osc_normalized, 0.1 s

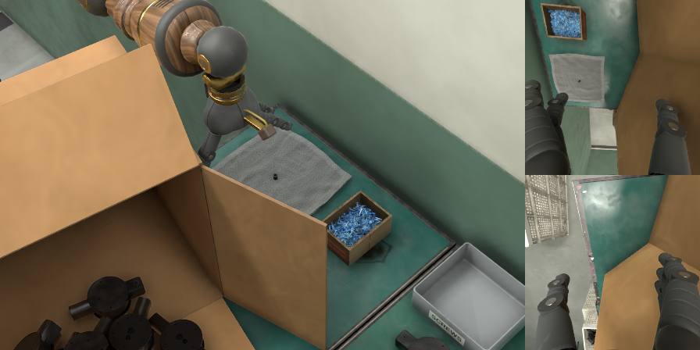R 661 -452 976, 0 0 -100, 0 100 0, 126, tips 0 -75 145, 23 74 147, 0 74 147, -23 74 147. L 699 237 1030, 0 0 -100, 0 -100 0, 126, tips 0 76 145, 23 -99 132, 0 -74 147, -23 -99 132. Camera 1477 -308 2166, -49 38 -79, 66 75 -6

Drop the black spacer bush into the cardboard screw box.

[0.000, 0.000, 0.000, 0.000, 0.000, 0.000, -1.00, 0.000, 0.000, 0.000, 0.000, 0.000, 0.000, 0.000, 0.000, 0.000, 0.000, 0.000, 0.000, 0.000, 0.000, 0.000, 0.000, 0.000, 0.000, -1.00, 0.000, -0.006, 0.000, 0.000, 0.000, 0.000, 0.000, 0.006, 0.000, 0.000, 0.000, 0.000]
